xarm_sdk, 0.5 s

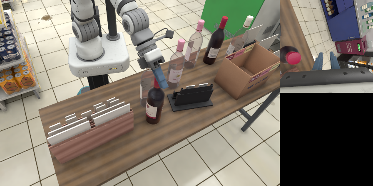R 593 258 331, 64 31 -71, 74 0 67, 20. Camera 1011 76 822, -62 15 -77, 21 98 2
arm.set_servo_cartesian([593.4, 257.7, 330.8, 136.4, -13.3, 102.1])
arm.set_gripper_position(153)

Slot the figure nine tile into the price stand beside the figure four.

arm.set_servo_cartesian([585.4, 135.3, 290.0, 138.5, -2.2, 101.4])
